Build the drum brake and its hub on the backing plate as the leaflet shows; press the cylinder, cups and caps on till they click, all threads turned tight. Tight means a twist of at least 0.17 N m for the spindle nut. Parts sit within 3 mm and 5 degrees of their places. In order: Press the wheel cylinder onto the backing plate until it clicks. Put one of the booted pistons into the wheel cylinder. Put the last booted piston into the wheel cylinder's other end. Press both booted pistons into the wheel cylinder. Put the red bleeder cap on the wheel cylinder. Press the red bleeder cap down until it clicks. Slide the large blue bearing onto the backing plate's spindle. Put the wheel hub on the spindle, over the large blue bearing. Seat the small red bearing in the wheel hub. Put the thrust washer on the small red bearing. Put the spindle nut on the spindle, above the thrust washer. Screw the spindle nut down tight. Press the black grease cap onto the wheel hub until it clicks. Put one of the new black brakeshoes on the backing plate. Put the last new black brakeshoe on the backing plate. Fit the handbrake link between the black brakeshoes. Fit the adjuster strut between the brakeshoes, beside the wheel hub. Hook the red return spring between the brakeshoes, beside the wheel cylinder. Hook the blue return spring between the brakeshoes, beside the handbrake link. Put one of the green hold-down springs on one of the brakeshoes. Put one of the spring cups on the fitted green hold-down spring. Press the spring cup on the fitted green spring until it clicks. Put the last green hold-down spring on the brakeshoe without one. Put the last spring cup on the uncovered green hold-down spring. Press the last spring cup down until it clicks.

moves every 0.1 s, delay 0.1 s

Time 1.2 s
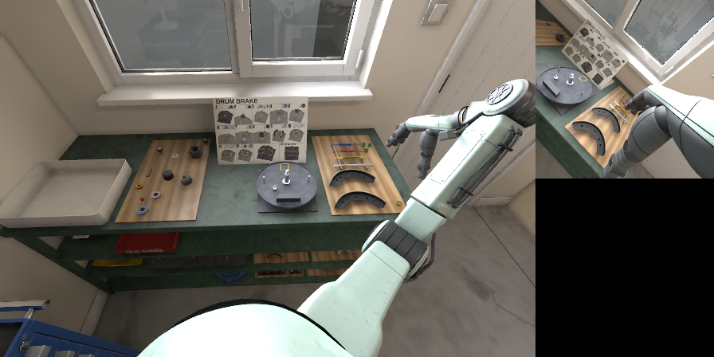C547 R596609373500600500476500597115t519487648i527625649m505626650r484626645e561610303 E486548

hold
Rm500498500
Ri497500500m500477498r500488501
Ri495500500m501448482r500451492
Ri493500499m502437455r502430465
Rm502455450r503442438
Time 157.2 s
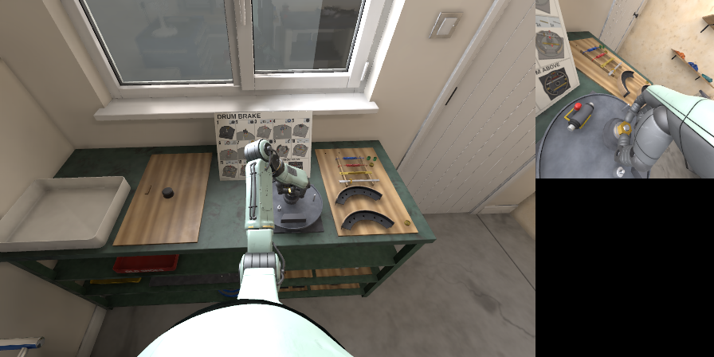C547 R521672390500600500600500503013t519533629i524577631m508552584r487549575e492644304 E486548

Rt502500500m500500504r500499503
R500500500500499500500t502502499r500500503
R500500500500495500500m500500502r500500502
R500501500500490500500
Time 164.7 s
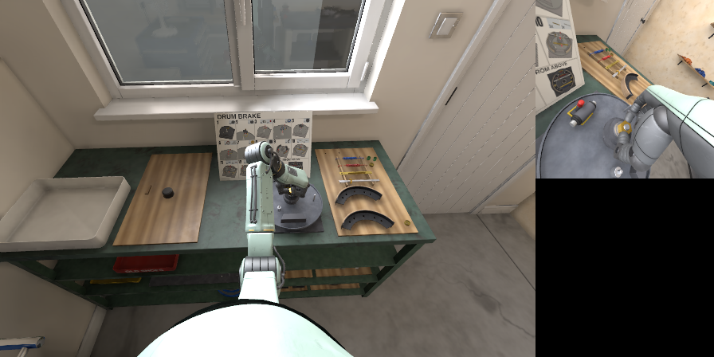C547 R521672390500600500600500508008t522536628i524574631m508553585r487549575e492646302 E486548

hold
Rt503508497i502490496m500500499r500500499
hold
Rt502507497i501492496
Rt501503499i500497499
Rt499500500i499500500m500500501r500500501
Rt500499500i500501500
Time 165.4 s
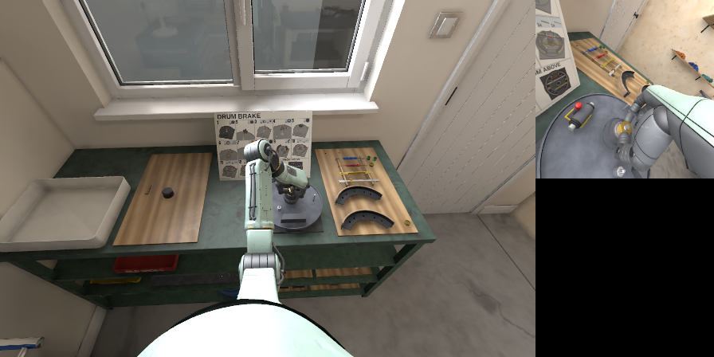C547 R520672390500600500600500503009t521536629i524575631m508553584r487549575e492644304 E486548

Rt500498500i500501500
Ri500501500
Rt500497500i499503500
Rt501496500i499507500m500500501r500500501
R500500500t501497500i499507500m500500503r500499503
Rt501499500i499503500r500499503
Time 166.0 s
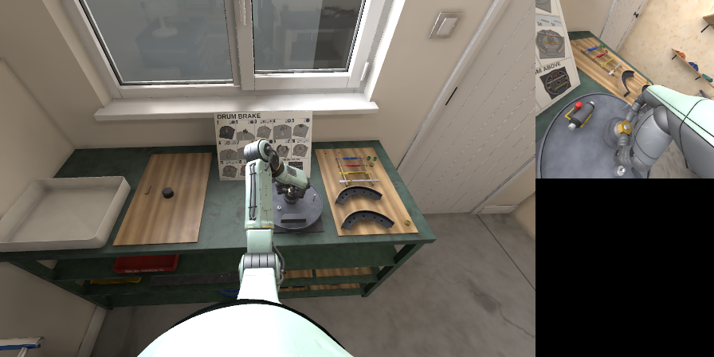C547 R520672390500600500600500503015t521532629i523579630m508553585r487549576e492644304 E486548

Rt501500500m500500503
R501500500500495500500i500499500r500500502
R501500501500489500500i500499500
R500500500500491500500
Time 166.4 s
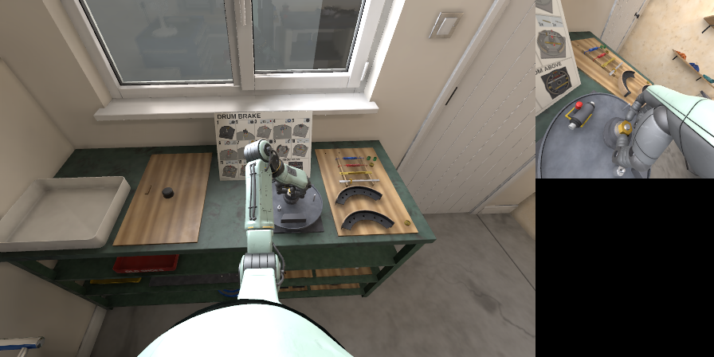C547 R521672390500600500600500506018t522531629i523582630m508553589r487548579e492645303 E486548

hold
hold
hold
Rt500503500i500497500
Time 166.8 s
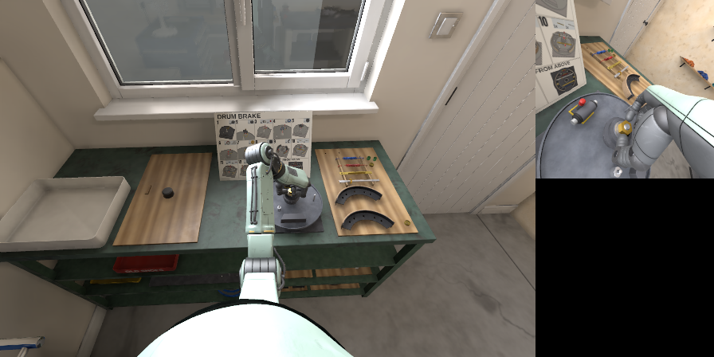C547 R521672390500600500599500514017t522531629i523582630m508553589r487548580e492646302 E486548

Rt500505500i500495500
hold
Ri501495500
Rt500497500i501495500
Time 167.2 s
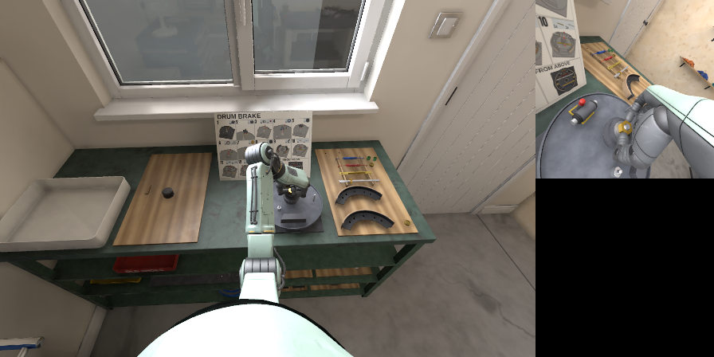C547 R521672390500600500599500514011t522535629i523578630m508553589r487548580e492646302 E486548

Rt501507497i502491496m500500499r500500499
R500500500500499500500t501505497i501495497m500500497r500500497
Rt500504499i500497499
Rt500503499i500496499m500500497r500500497
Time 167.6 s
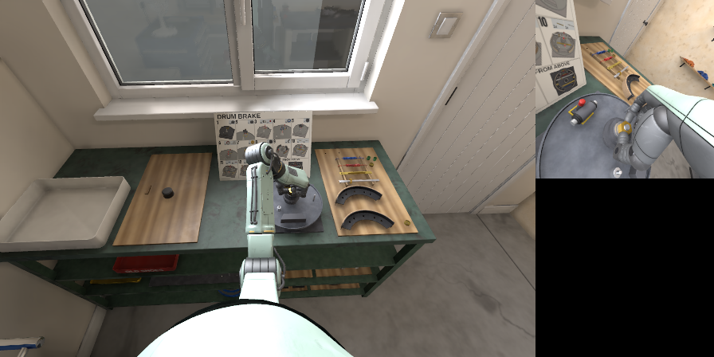C547 R521672390500600500599500514009t522535628i524574630m508553588r487548579e492646301 E486548

Rt500504499i500495499
Rt500505498i501494498
R500501500500503500500t500506498i501493497
R499501500500509500500
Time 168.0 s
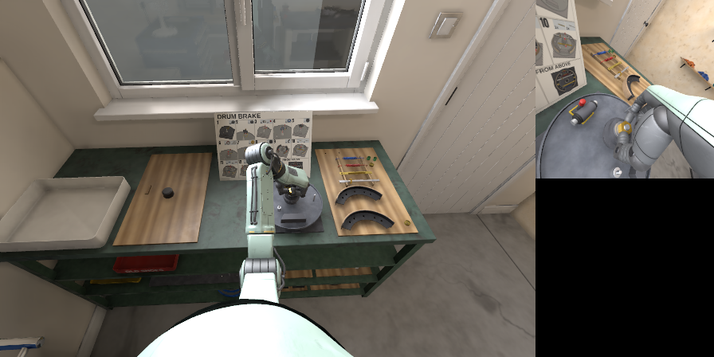C547 R521672390500600500599500515008t522536628i524574630m508553585r487548576e492646301 E486548

R499501500500511500500t501507497i501492497m500500499r500501499
hold
R500501499500502500500t503508497i502490496
hold
